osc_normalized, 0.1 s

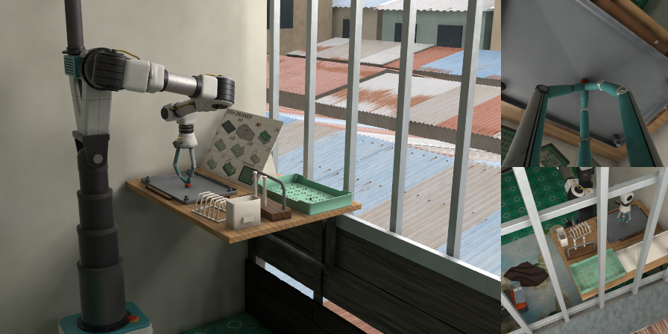R 427 182 30, 0 0 -100, -9 100 0, 0, tips 0 -4 198, 4 2 198, -3 2 198. Base. Camera -585 -2058 751, 49 83 -26, 86 -50 0

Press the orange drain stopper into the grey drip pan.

[-0.001, 0.003, 0.011, 0.000, 0.000, 0.000, 0.05, 0.000, 0.000, 0.000, 0.000, 0.000, 0.000, 0.000, 0.000, 0.000, 0.000, 0.000, 0.000]
